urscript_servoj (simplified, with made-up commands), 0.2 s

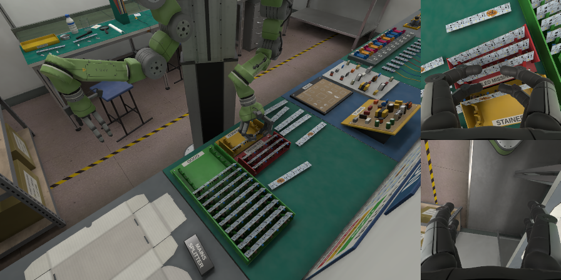R joints 55 -33 73 73 118 150 16, 277 -475 153, 0 0 -100, 67 74 0, 126, tips 18 -74 147, 18 74 147, -18 74 147, -18 -74 147. L joints -34 -49 37 113 119 109 -82, 325 169 79, 39 28 -88, 25 -95 -19, 27, tips 18 21 130, 18 -22 131, -18 -22 131, -18 22 131. Torso joints 760. Base. Camera 914 -38 736, -67 1 -74, 7 100 -4
right: servoj([0.9541, -0.5691, 1.2723, 1.2804, 2.0599, 2.6205, 0.2718])
right: rq_move(0)
right: set_thumb([0.018, -0.074, 0.147])
right: set_index([0.018, 0.074, 0.147])
right: set_middle([-0.018, 0.074, 0.147])
right: set_ring([-0.018, -0.074, 0.147])
left: servoj([-0.5863, -0.8616, 0.6372, 1.9788, 2.0694, 1.9024, -1.4298])
left: rq_move(200)
left: set_thumb([0.018, 0.021, 0.130])
left: set_index([0.018, -0.022, 0.131])
left: set_middle([-0.018, -0.022, 0.131])
left: set_ring([-0.018, 0.022, 0.131])
set_torso([0.760])
set_base([0.000, 0.000, 0.0000])

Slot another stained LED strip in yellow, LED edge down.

left: servoj([-0.3926, -0.7978, 0.6334, 1.9764, 2.1683, 1.9353, -1.2951])
left: set_index([0.018, -0.022, 0.130])
set_base([0.000, 0.000, -0.0001])
